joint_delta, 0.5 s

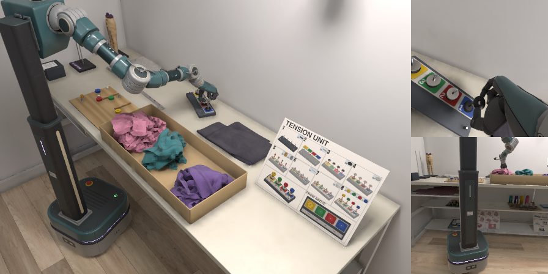R joints 0 54 -4 74 32 -47 41, 469 -576 876, -1 0 -100, 76 -65 -1, 14, tips 17 26 108, 18 65 106, 6 45 63, -10 43 56, -22 41 51. Torso joints 853. Base. Camera -909 -1329 1827, 70 39 -60, 49 -87 0

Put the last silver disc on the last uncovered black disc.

R530502484477537473472486t500507496i501495498m500500500r500499500l500500500 B500500500
